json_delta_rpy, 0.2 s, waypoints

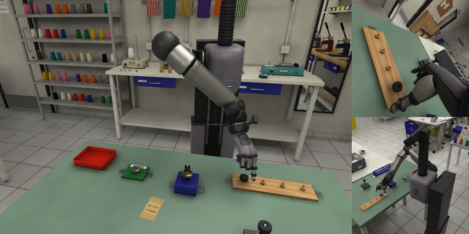R 460 34 64, 0 0 -100, 97 26 0, 60, tips 13 -10 103, 13 89 104, 5 36 64, -8 34 55. Base. Camera 1029 -161 501, -91 -5 -42, -5 100 0

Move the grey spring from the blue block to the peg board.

{"arm": {"position": {"x": -0.1, "y": -1.1, "z": 4.4}, "rotation": {"roll": 0.3, "pitch": -0.4, "yaw": -1.0}, "grip": 0.52, "thumb": {"thumb_x": 0.0, "thumb_y": 17.0, "thumb_z": 1.0}, "index": {"index_x": 0.0, "index_y": -12.0, "index_z": 1.0}, "middle": {"middle_x": -0.2, "middle_y": -0.5, "middle_z": -0.6}, "ring": {"ring_x": 0.0, "ring_y": 0.1, "ring_z": -0.5}}, "base": {"forward": 0.0, "left": -0.1, "turn_left": 0.0}}
